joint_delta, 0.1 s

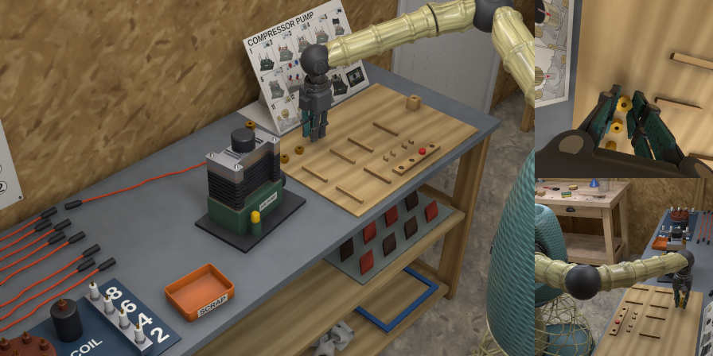R joints 116 49 57 97 -75 -76 -28, 783 -314 54, 0 -1 -100, -94 35 0, 22. Torso joints 504. Camera 92 1217 1197, 38 -69 -62, -88 -48 -1

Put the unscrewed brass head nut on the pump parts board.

R493499493502494514501478
